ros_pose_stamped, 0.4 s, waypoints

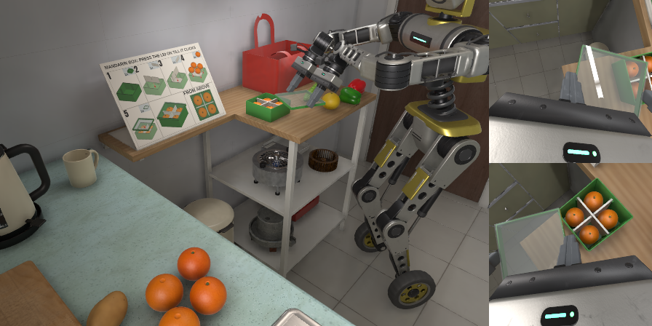R 506 -154 156, 57 9 -82, 19 -98 2, 0. L 474 -1 155, 55 16 -82, 23 -97 -3, 0. Base. Camera 900 1148 632, -14 -85 -51, -99 16 0
right_pose: {position: {x: 0.5063, y: -0.1541, z: 0.1565}, orientation: {x: -0.949, y: -0.095, z: -0.302, w: 0.018}}
right_gripper: {position: 0.0000}
left_pose: {position: {x: 0.4741, y: -0.0013, z: 0.1551}, orientation: {x: -0.948, y: -0.108, z: -0.295, w: 0.050}}
left_gripper: {position: 0.0000}
base: {forward: 0.0000, left: 0.0000, turn_left: 0.000}

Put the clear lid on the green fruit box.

right_pose: {position: {x: 0.5029, y: -0.1440, z: 0.1570}, orientation: {x: -0.948, y: -0.102, z: -0.300, w: 0.033}}
right_gripper: {position: 0.0007}
left_pose: {position: {x: 0.4737, y: -0.0092, z: 0.1569}, orientation: {x: -0.949, y: -0.103, z: -0.298, w: 0.034}}
base: {forward: 0.0000, left: 0.0000, turn_left: -0.205}
